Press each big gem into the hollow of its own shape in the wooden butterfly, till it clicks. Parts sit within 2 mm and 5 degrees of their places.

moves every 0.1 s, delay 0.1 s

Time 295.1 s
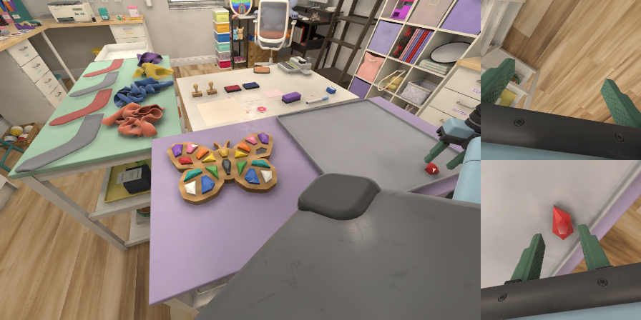C546 R649597342500600500589500454043e641526267 L394537224500600501427500432110e405492148 E457546

R501511500
R500509500
R500505500
R500502500500500500476
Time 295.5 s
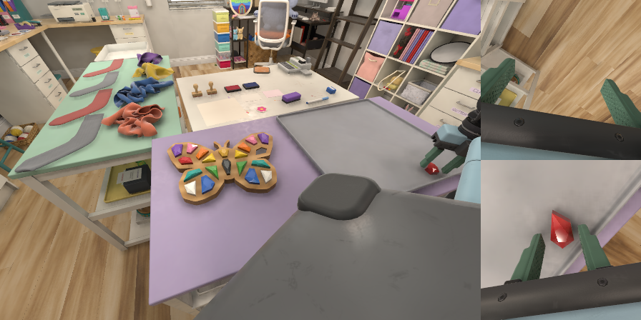C546 R649602342501600500589499455043e641527268 L394537224500600501427500432110e405492148 E457546

hold
hold
hold
R500499500
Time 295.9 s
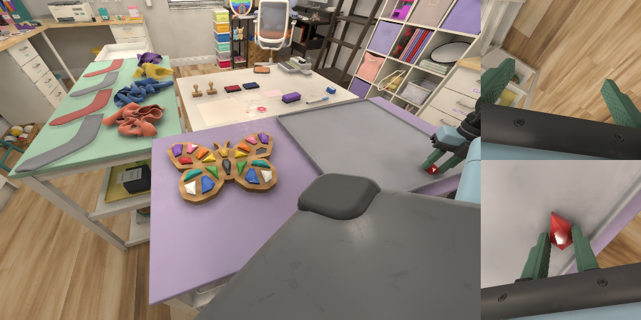C546 R649603342501600500589499455028e641527268 L394537224500600501427500432110e405492148 E457546

R500493500
R499486500e500499496
R497479500500498500500
R493476500500496500500
